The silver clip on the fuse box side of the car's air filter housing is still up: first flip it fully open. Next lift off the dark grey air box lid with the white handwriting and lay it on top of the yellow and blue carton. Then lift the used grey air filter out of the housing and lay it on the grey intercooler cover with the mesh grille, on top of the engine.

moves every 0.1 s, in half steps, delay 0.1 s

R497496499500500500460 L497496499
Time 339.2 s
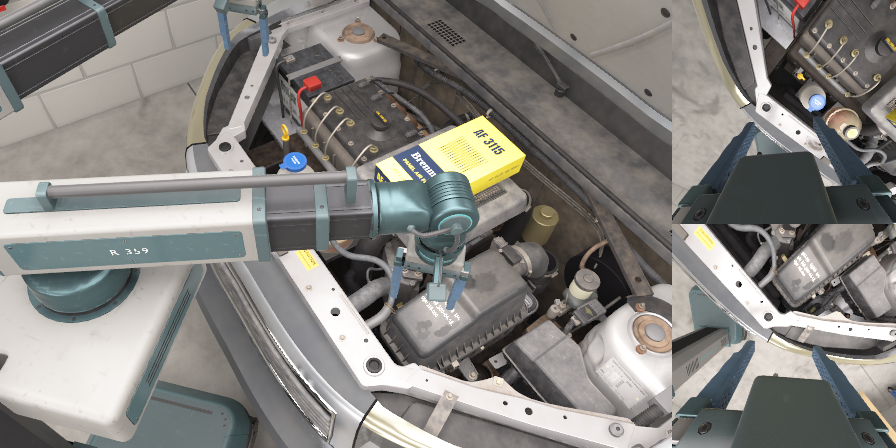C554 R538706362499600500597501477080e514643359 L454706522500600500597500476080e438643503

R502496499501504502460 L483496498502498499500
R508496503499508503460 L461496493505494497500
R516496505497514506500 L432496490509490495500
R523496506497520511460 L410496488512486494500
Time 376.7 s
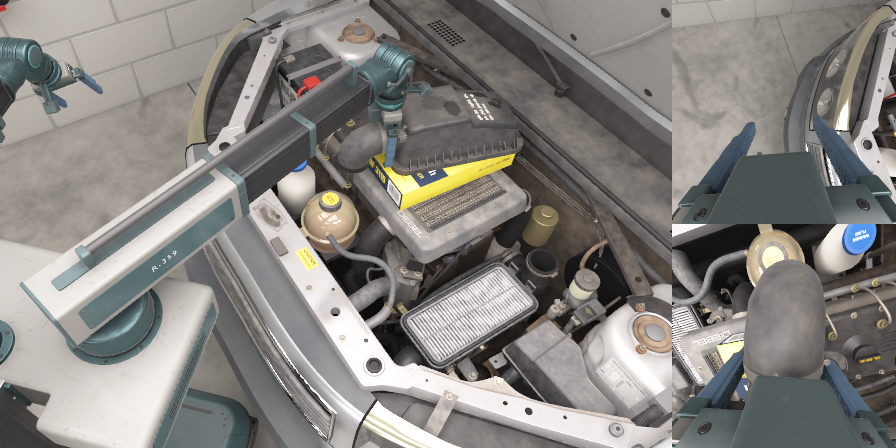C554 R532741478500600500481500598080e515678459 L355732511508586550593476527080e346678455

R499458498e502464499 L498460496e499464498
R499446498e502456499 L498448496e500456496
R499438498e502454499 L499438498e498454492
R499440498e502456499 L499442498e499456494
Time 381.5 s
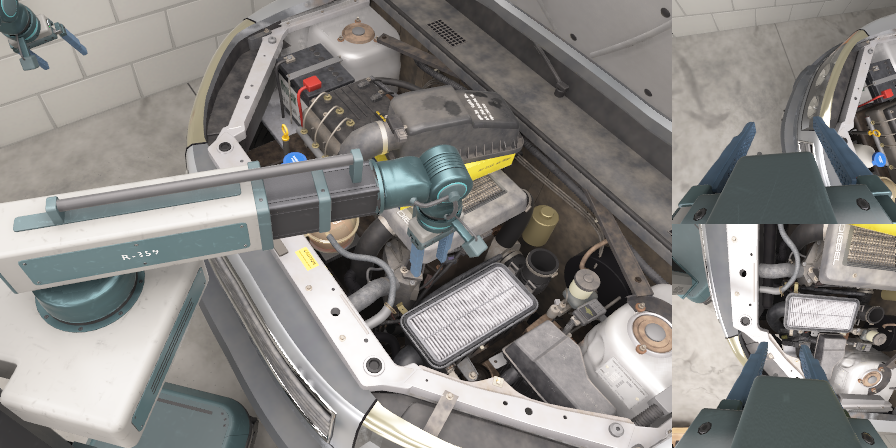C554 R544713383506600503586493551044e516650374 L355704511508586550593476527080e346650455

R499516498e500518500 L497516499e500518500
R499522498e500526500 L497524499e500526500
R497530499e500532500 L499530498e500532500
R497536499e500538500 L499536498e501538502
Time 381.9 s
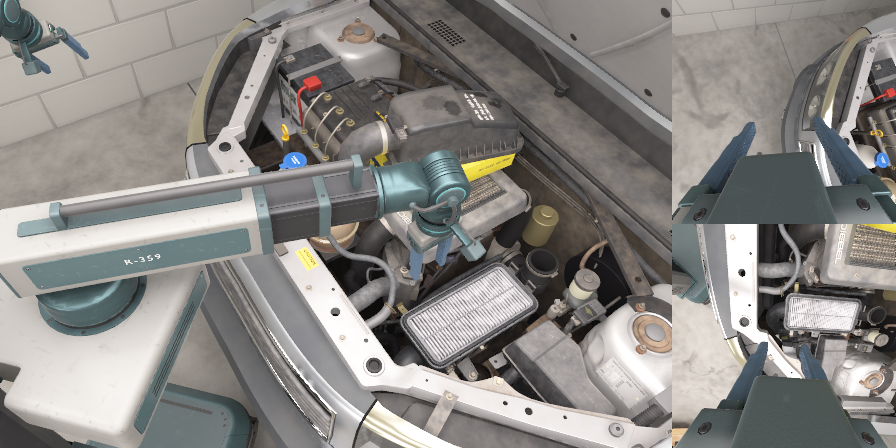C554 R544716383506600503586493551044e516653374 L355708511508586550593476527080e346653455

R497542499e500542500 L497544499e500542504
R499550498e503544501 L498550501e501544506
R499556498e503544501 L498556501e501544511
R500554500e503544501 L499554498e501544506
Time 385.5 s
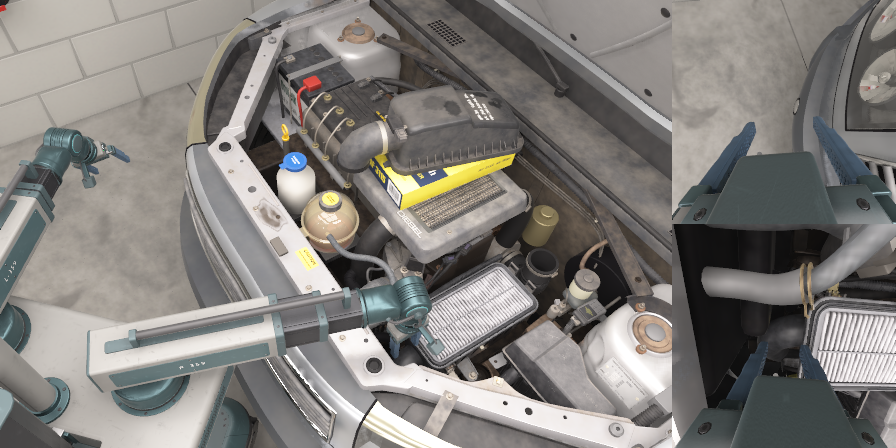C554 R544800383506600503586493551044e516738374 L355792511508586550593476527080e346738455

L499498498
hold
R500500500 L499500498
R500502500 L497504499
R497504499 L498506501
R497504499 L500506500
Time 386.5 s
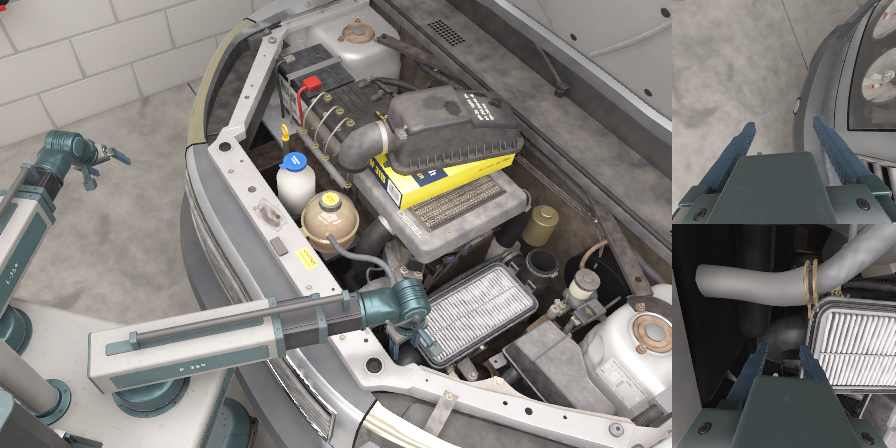C554 R544802383507600504585492551044e516740374 L355794511508586550593476527080e346740455

L500496500
hold
hold
R500498500
R505498504
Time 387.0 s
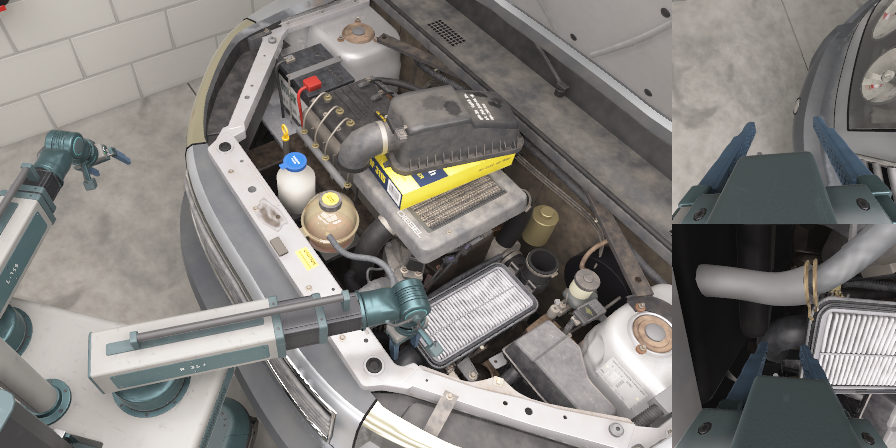C554 R544802383506600504585493551044e516740374 L355794511508586550593476527080e346740455

R511498508
R516498510
R518498509
R515500508
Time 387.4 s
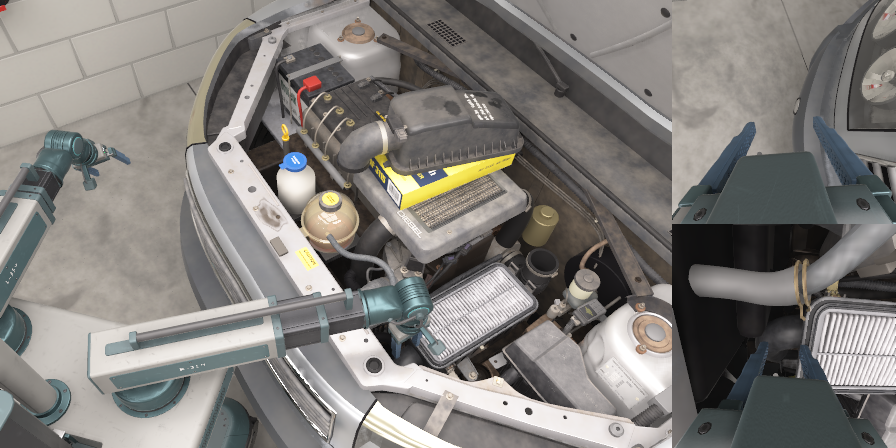C554 R545802383505600503585494551042e518740375 L355794511508586550593476527080e346740455

hold
hold
R512498505 L503498501
R512490505e507490505 L503488501e500490500
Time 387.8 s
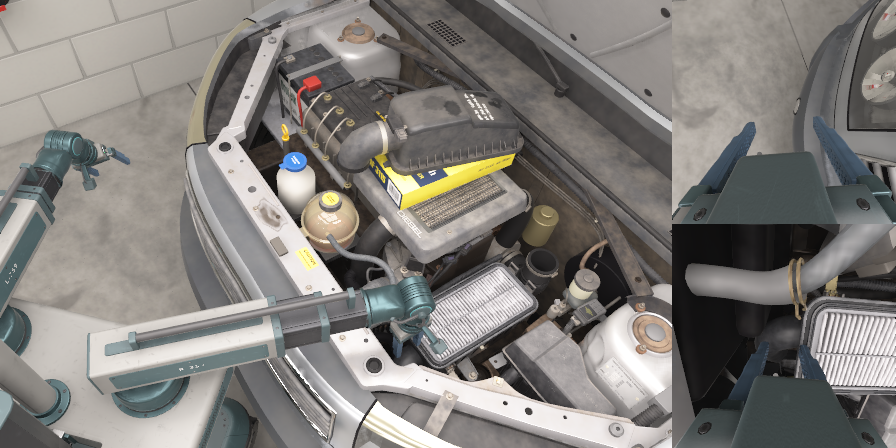C554 R545802383505600503585494552042e519740376 L355794511508586550593476527080e346740455

R510472506e507474505 L500472500e500474500
R511456508e505460504 L500456500e499460498
R513450507e505454504 L500450500e499454498
R512452505e504454503 L500452500e500454500
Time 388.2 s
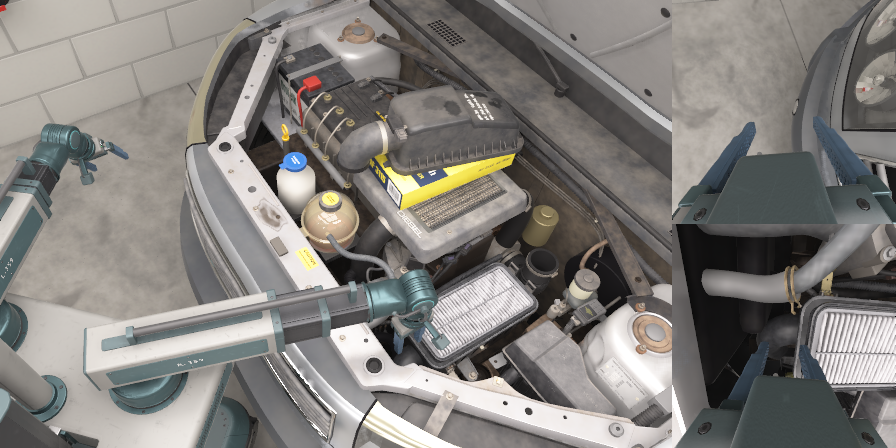C554 R545796384504600503586495551042e519735376 L355787511508586550593476527080e346735455

R510462506e504464503 L500462500e500464500
R509480504e503482501 L500480500e500482500
R507494505501500497500
hold
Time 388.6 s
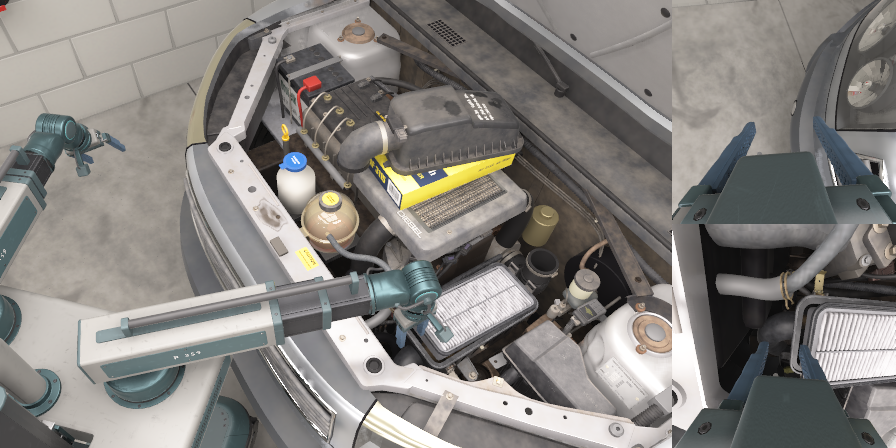C554 R546789384505600503586495551043e519727376 L355781511508586550593476527080e346727455

hold
hold
R509496504504500495500
R509496504509500491500
R509494504511500487500
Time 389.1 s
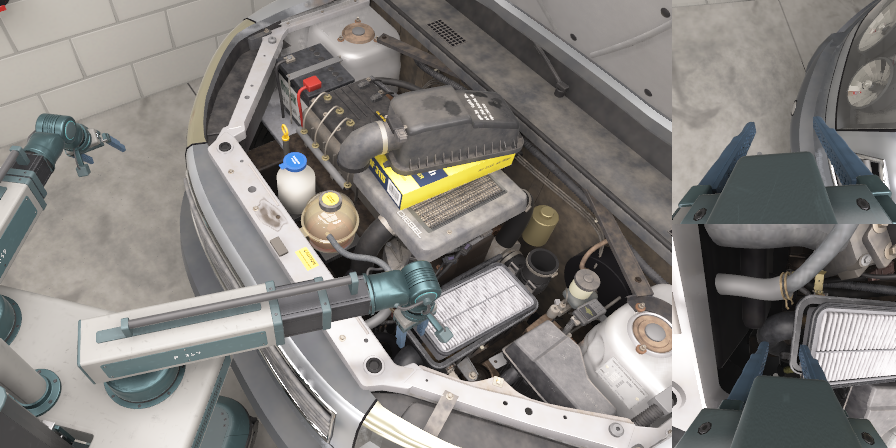C554 R546789384505600504586493551042e519727376 L355781511508586550593476527080e346727455

R509494504512500485500
R509492504511500483500
R509490504511500483500
R509490504512500485500
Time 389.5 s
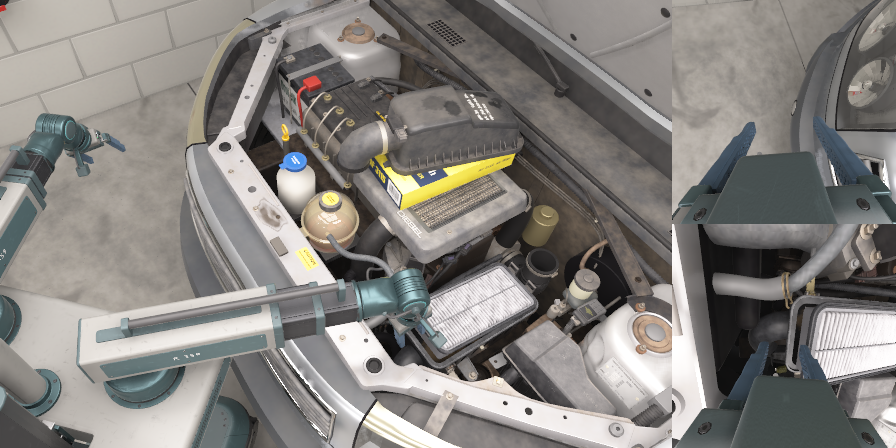C554 R546788384516598512584480550043e512727371 L355781511508586550593476527080e346727455

R510488506512498485500
R512486505512498485500
R512486505511500483500
R513484507511500483500
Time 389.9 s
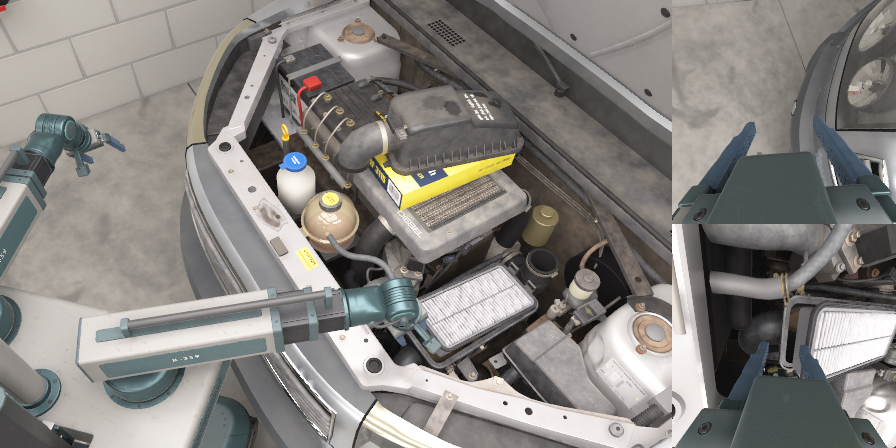C554 R547786385526594520581467549043e507727368 L355781511508586550593476527080e346727455

R513482507511500483500
R513482507512500485500
R513480507512500485500
R515480508511500483500
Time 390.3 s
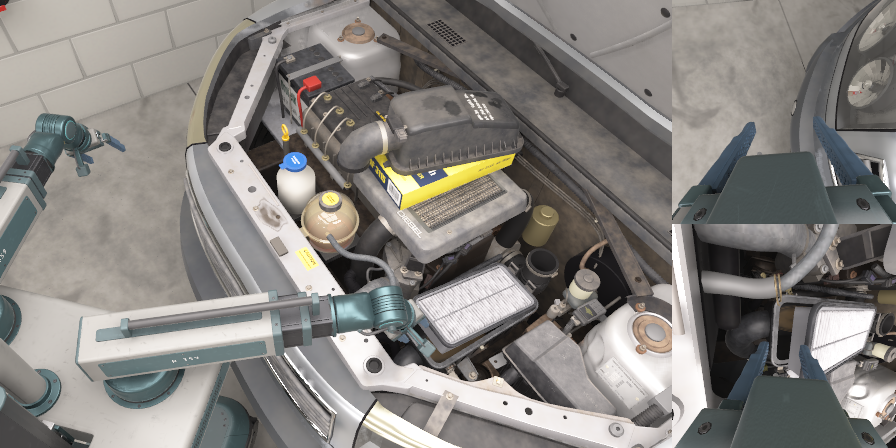C554 R548783385535590526577456546043e503727365 L355781511508586550593476527080e346727455

R515478508510500484500
R515478508510498484500
R515478508510498484500
R516476510510500484500
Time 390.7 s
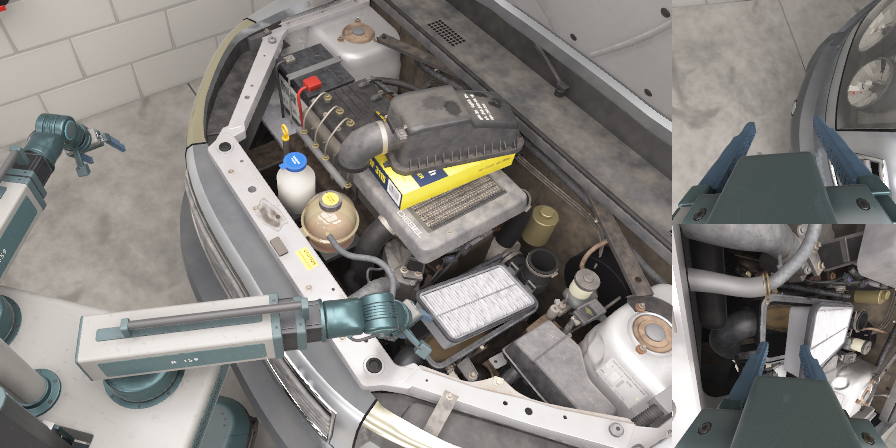C554 R550779386544583533571445543043e499727363 L355781511508586550593476527080e346727455

R519474510510500484500
R519474510510500484500
R519474510510500486500
R520472512510500484500
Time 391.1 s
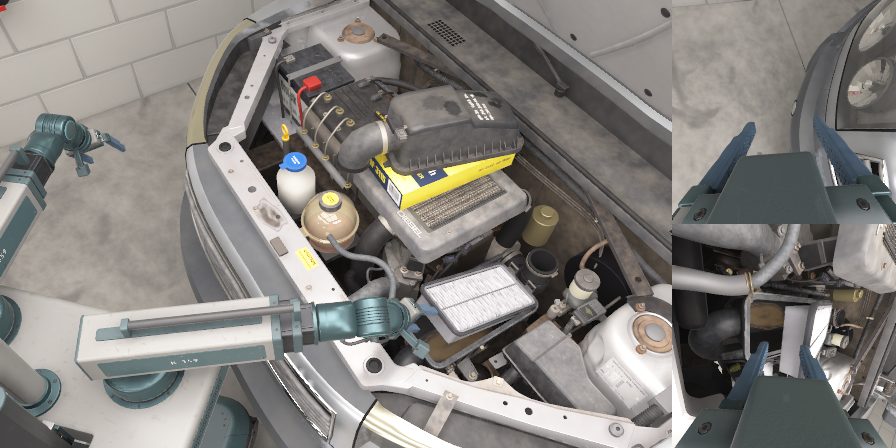C554 R553774388554574539564433539043e495727361 L355781511508586550593476527080e346727455

R523470513510500484500
R523470513510500484500
R523470513508502485500
R525470514508502485500
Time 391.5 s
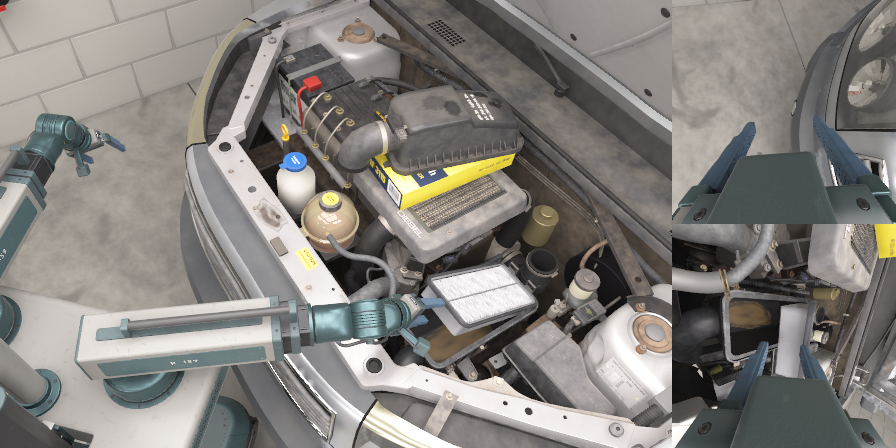C554 R557768390562566543556425534044e494727360 L355781511508586550593476527080e346727455

R526468516508500485500
R529468517510500484500
R530468518508502485500
R533468519508502485500
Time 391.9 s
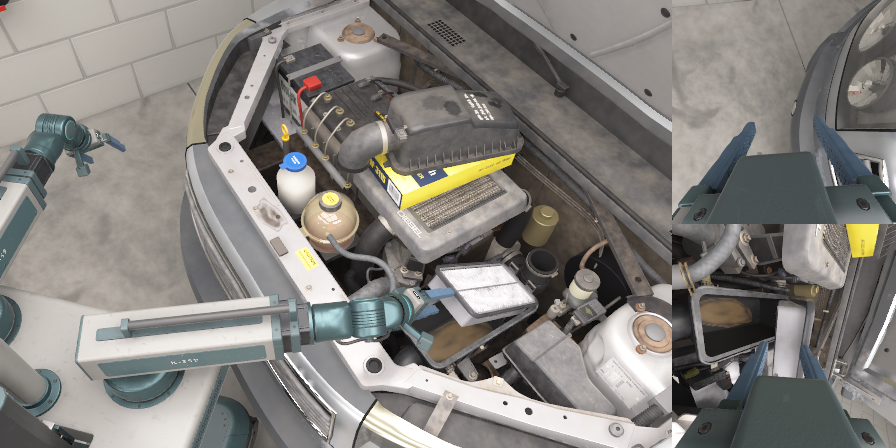C554 R561762393570555546547417529044e494727361 L355781511508586550593476527080e346727455

R535468520509502486500
R536466522509502486500
R536466522508502485500
R535466520508500485500
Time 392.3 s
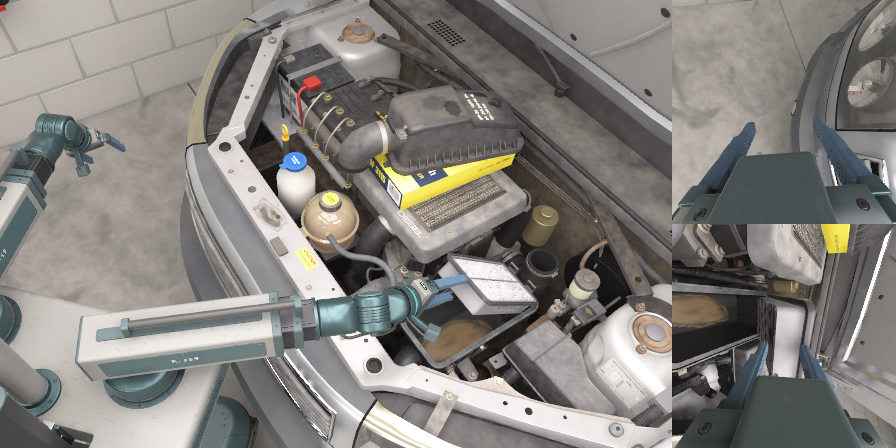C554 R568755397576544547538410523044e496727363 L355781511508586550593476527080e346727455

R535466520509502486500
R529470517507502487500
R520476512504500491500
R512486505502500495500
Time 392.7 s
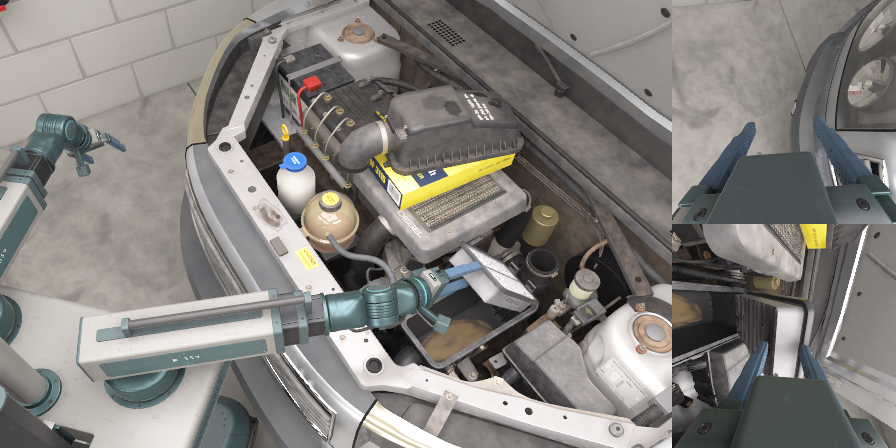C554 R574748401580534549529406518044e500727366 L355781511508586550593476527080e346727455

hold
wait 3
R500496500502500499536
hold
hold
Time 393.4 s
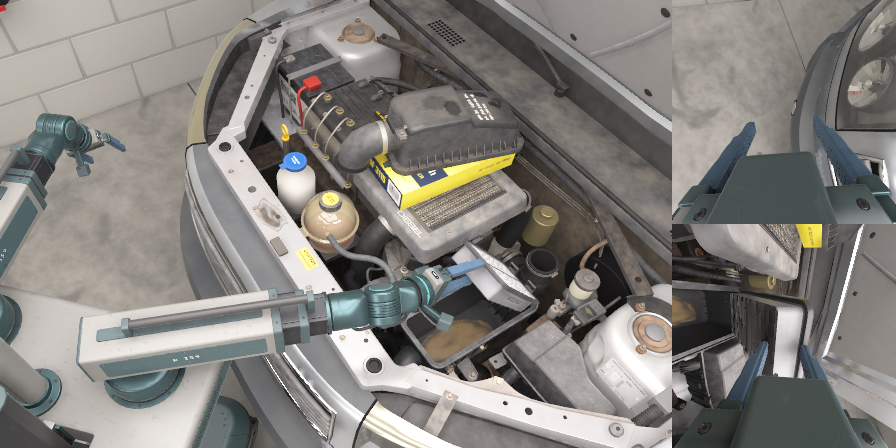C554 R576748402581532549528405517044e501727366 L355781511508586550593476527080e346727455

hold
R499498498500500500500
hold
R500498500500502500500
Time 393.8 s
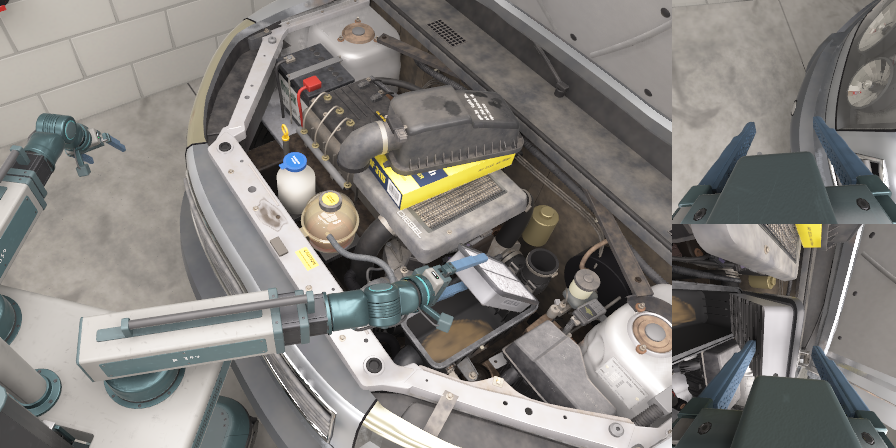C554 R575748401581533549528405517080e501727366 L355781511508586550593476527080e346727455

R497504499498504501500
R492508497495508503500
R490514494494512505500
R488520495490514507500
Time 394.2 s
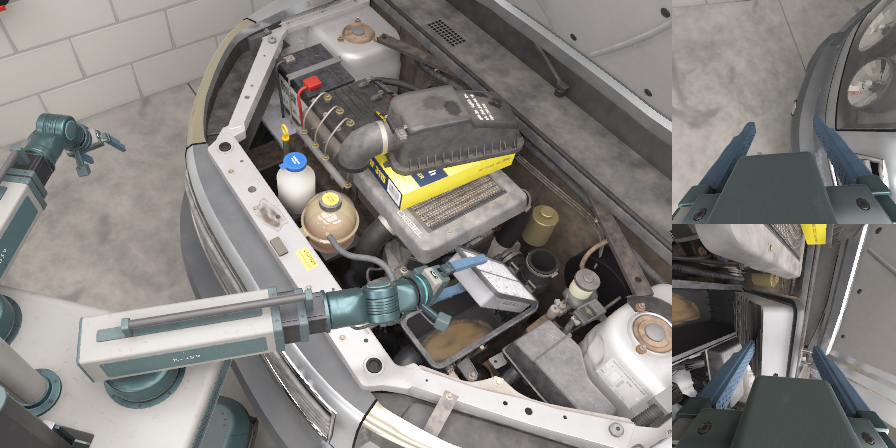C554 R575750401582536544531407518080e499727368 L355781511508586550593476527080e346727455

R488522495489514508500
R488520495488514506500
R491520496488514506500
R491518496488514506500
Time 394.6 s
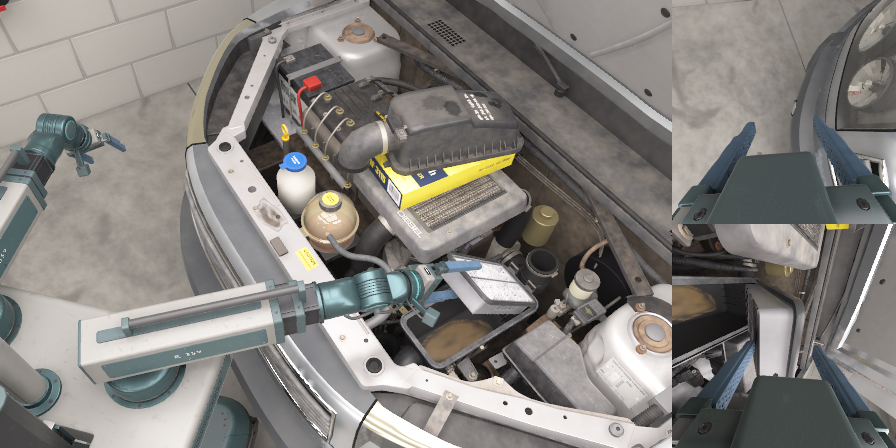C554 R572754400584543533537410522080e496727372 L355781511508586550593476527080e346727455

R493518495488514506500
R494516497488514506500
R495516498488514506500
R495514498488514506500
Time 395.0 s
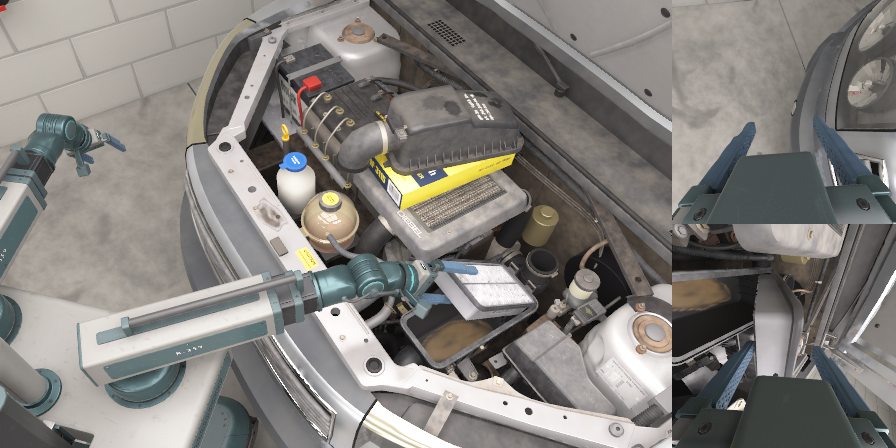C554 R571759399584550520545415527080e495727378 L355781511508586550593476527080e346727455

R496514497485514506500
R499512498485512506500
R499508498488510504500
R499504498492508502500
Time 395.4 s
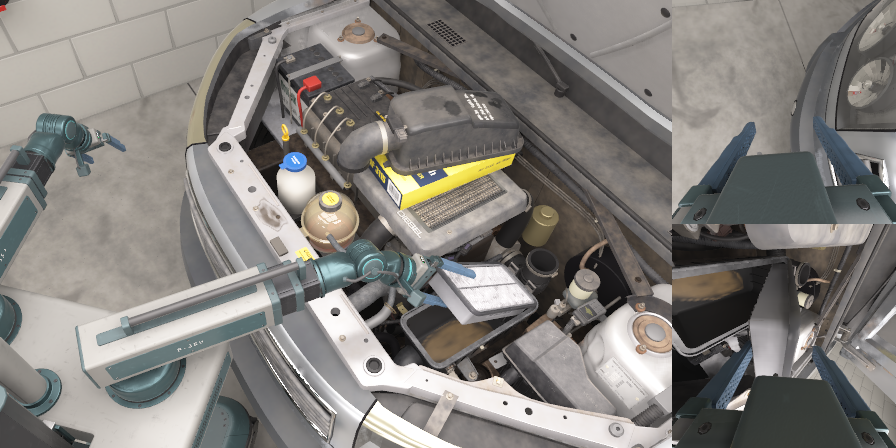C554 R570762399583556505552420531080e496727385 L355781511508586550593476527080e346727455

R497502499496504502500
hold
hold
R500496500500500500460
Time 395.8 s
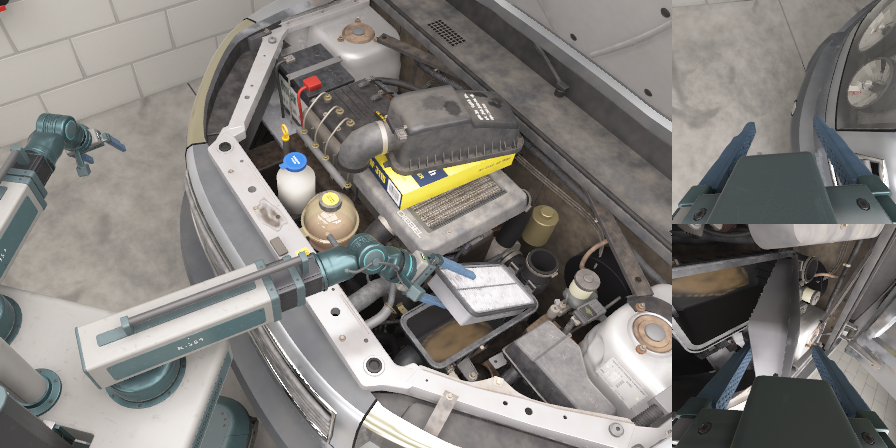C554 R570763398582557500554422532080e497727388 L355781511508586550593476527080e346727455

R500496500499500498460
R499498498500500500460
R499498498500500500500
R500498500500500500460
R500496500500500500460
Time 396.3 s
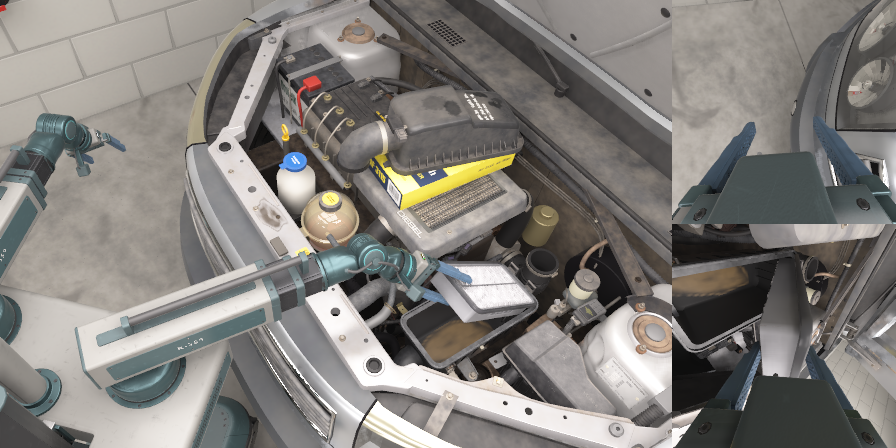C554 R570763398582557500554422532050e497727388 L355781511508586550593476527080e346727455

R500496500502500499490
R500496500501500497490
R501496502499500498490
hold
R500496500
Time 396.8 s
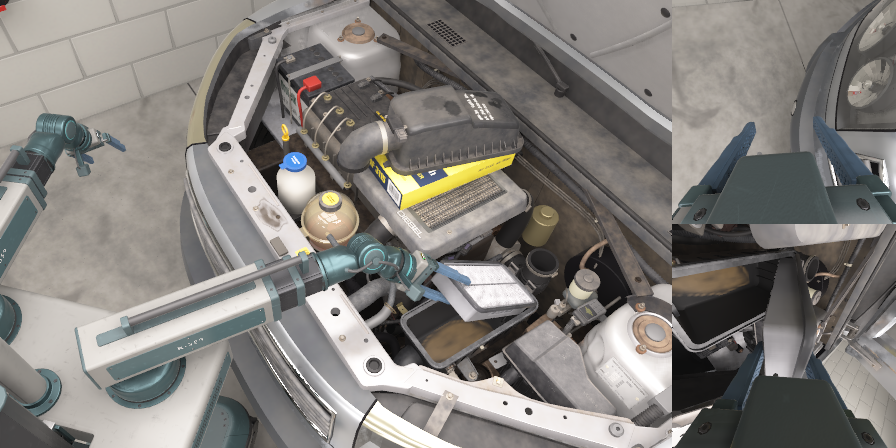C554 R570763398582558499555423532050e497727388 L355781511508586550593476527080e346727455

hold
hold
R493488495503498494500
R486480490506498490500
R484470486508500485500
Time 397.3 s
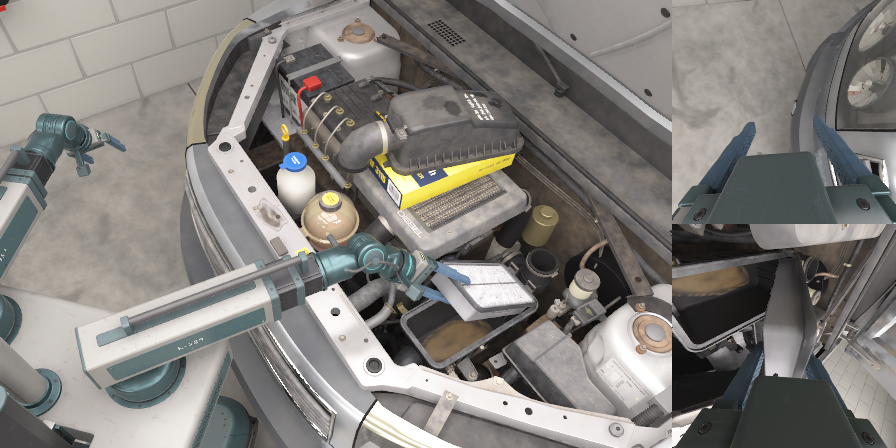C554 R569762398583556501553421532050e494727386 L355781511508586550593476527080e346727455

R489460488510500481500
R502458495512500480500
R513458502512500480500
R516458505512500480500
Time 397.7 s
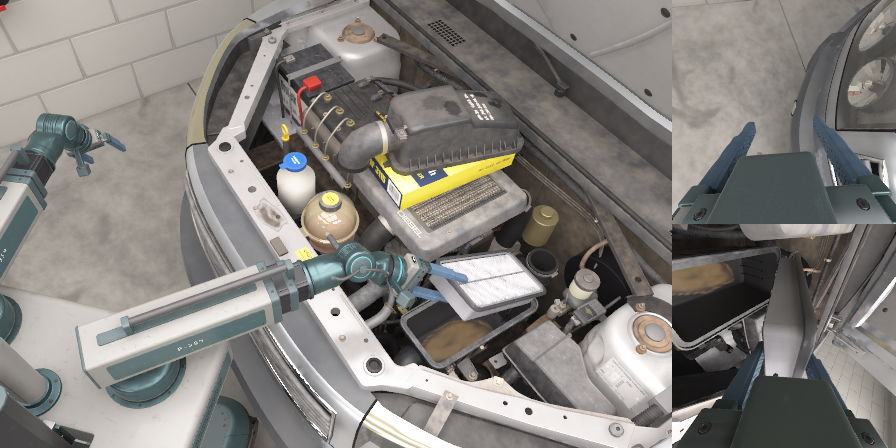C554 R568756396588547504544414526050e490727383 L355781511508586550593476527080e346727455

R513456504512500480500
R511456503510500481500
R510456506510498481500
R507456510512498480500
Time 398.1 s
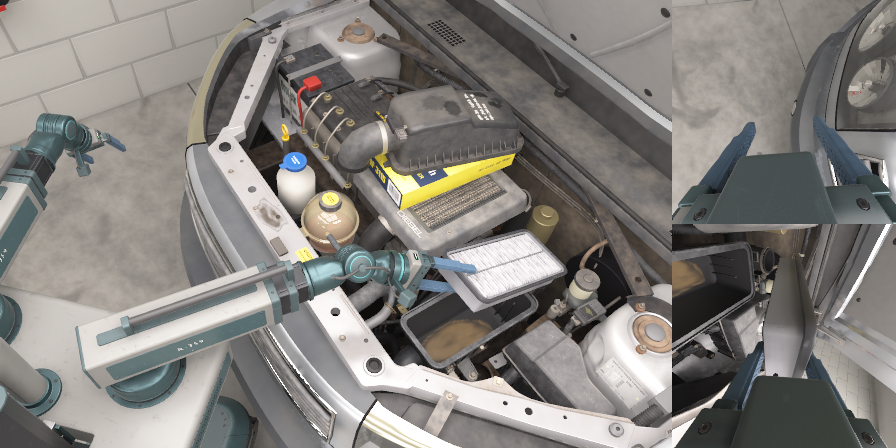C554 R572749397594534507532407519050e490727383 L355781511508586550593476527080e346727455

R503454514512500480500
R497454524511500478500
R489456535510500481500
R473460557510502484500
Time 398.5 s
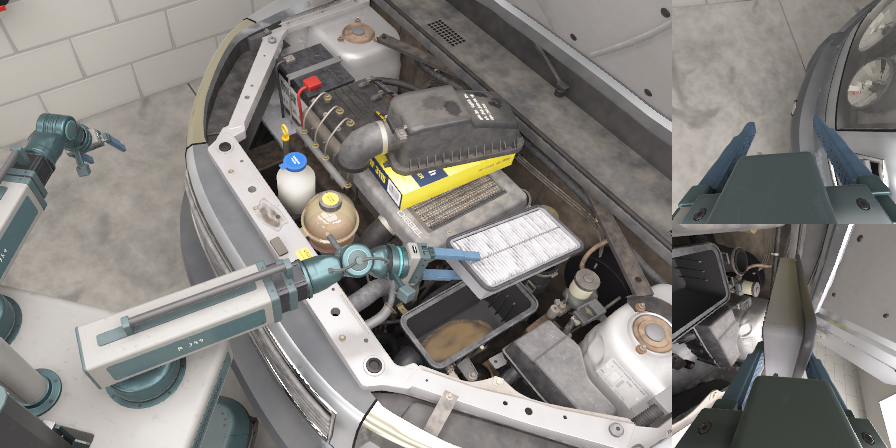C554 R573740401597520509519403511050e490727384 L355781511508586550593476527080e346727455

R456462575510504484500
R441464585508502485500
R434468582507502487500
R430472573507504487500
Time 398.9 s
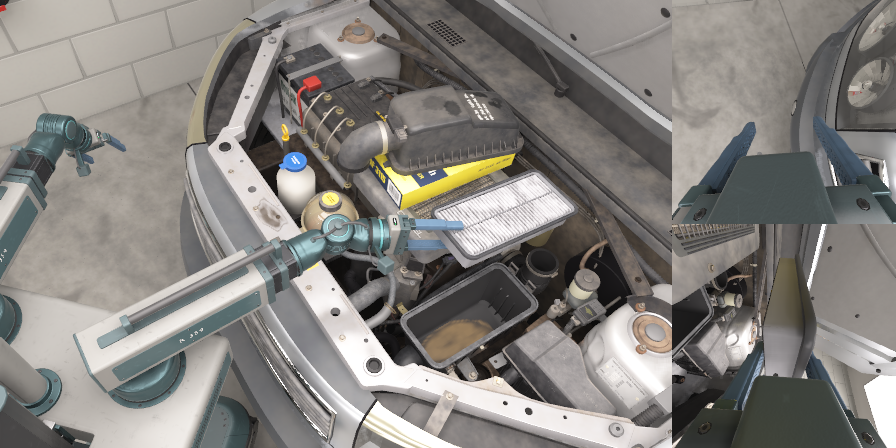C554 R564733416599509507509401505050e482727397 L355781511508586550593476527080e346727455

R424476567506504490500
R435480552504502491500
R450484538
R473488518502500495500
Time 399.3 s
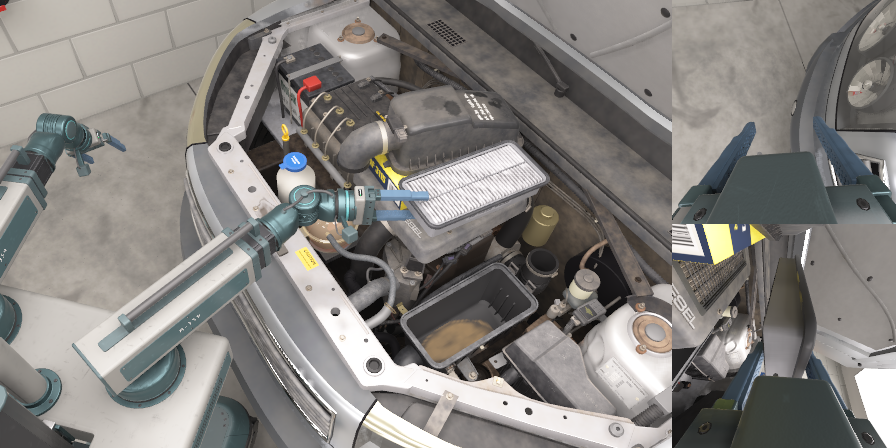C554 R549729430600504504503400502050e470727410 L355781511508586550593476527080e346727455

hold
hold
hold
R495490494502500495500
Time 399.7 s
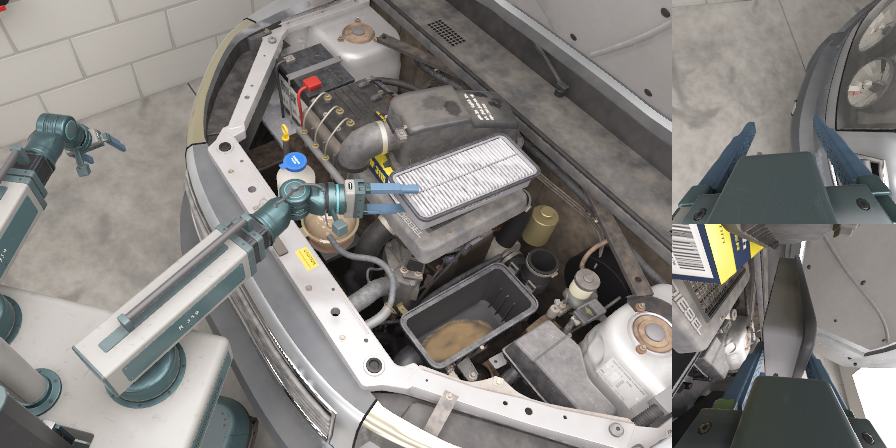C554 R546729433600503504503400501050e468727412 L355781511508586550593476527080e346727455

R493490490
R494490492
hold
hold
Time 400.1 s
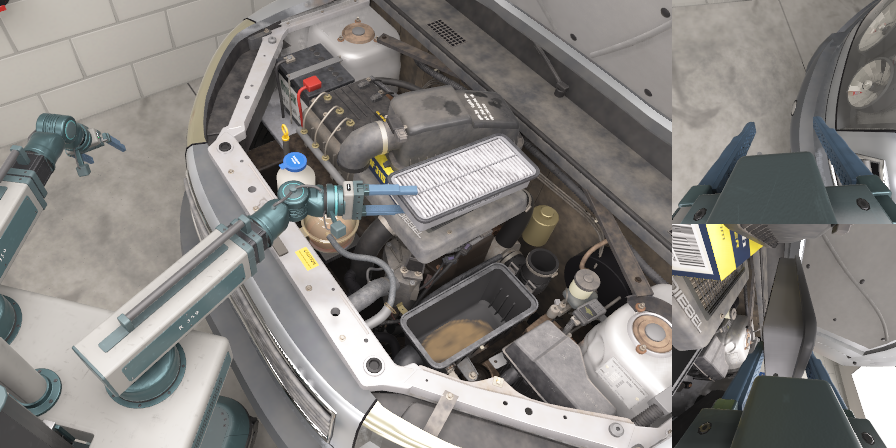C554 R545729432600502504502400501050e467727410 L355781511508586550593476527080e346727455

R499494498
R499500498e499508498 L499506498e500508500
R499514498e499522498 L499520498e500522500
R499530498e499536498 L499536498e501536502
R499542498e499544498 L499548498e500544504
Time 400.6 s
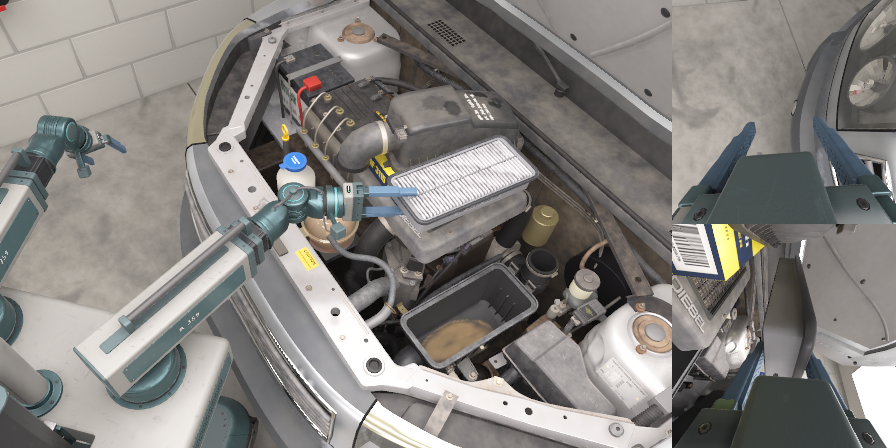C554 R545731432600502504502400501050e467729411 L355783511508586550593476527080e346729455

R497550499e499546498 L499556498e501546511
R497546499e499544498 L500554500e502544508
R499542498503500492500e499544498 L499550498e500544504
R498540496e501544497 L499550498e501544502
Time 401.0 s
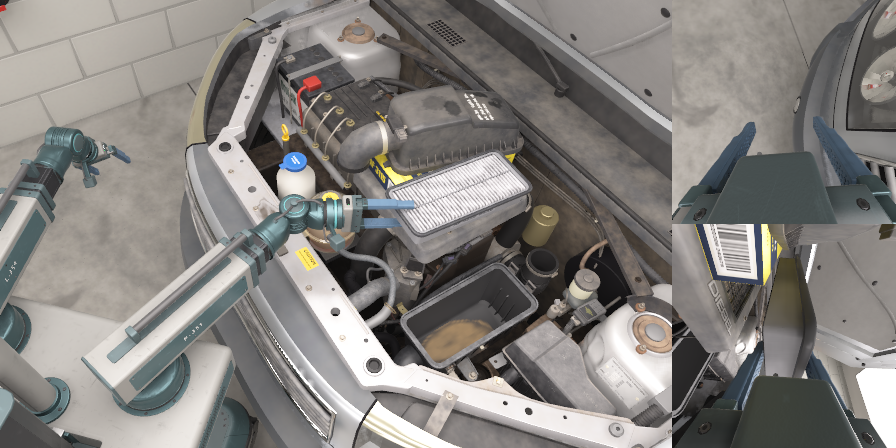C554 R545742432600504504504400501050e467739411 L355794511507587548593477527080e346739456

R498540496e499544498 L497548499e499544503
R499540498e499544498 L497548499e499544503
R499534498e500544500 L499542498e500544496
R499522498e499536498 L499530498e499536494
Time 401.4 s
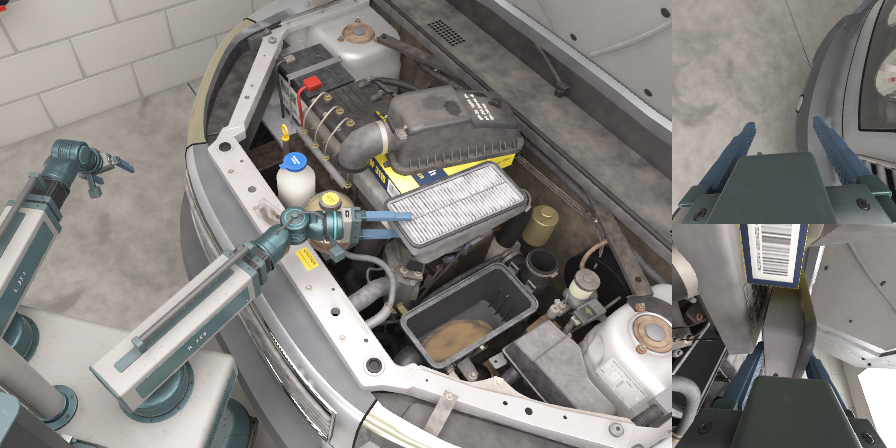C554 R545752432600503504503400501050e467749410 L355804511507587548593477527080e346749456

Re499516498 Le500516496
hold
hold
hold
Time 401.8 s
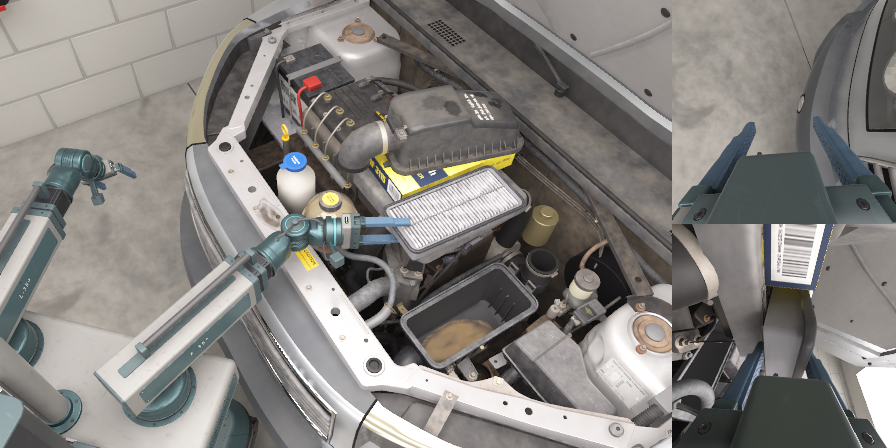C554 R545755432600502504502400501050e467754410 L355808511508586550593476527080e346754455

R497492499503500496527
R497494499502500499500
hold
hold
R499494498
